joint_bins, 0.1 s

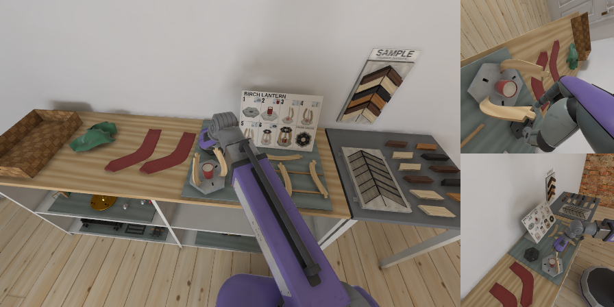R joints -29 99 40 8 -67 -77, 587 306 249, 52 -26 -82, -1 95 -31, 21, tips 15 20 122, 15 75 123, 6 36 87, -9 31 79, -18 32 70. Torso joints 695. Base. Head 7 49. Camera 34 182 852, 66 8 -75, 12 -99 0

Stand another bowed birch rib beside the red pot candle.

129 131 130 123 125 141 58 128 128 128 128 128 128 128 128 128 128 128 128 128 128 128 128 128 128 128 128 128
